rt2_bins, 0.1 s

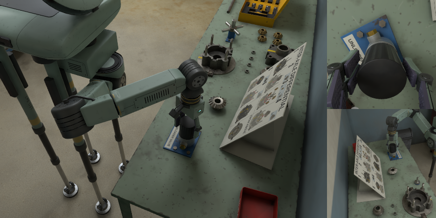R 582 -69 83, 1 0 -100, 91 -42 1, 70. Camera 747 -686 865, -26 63 -73, 92 39 0

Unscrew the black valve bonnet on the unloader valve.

0 128 128 128 128 128 128 106
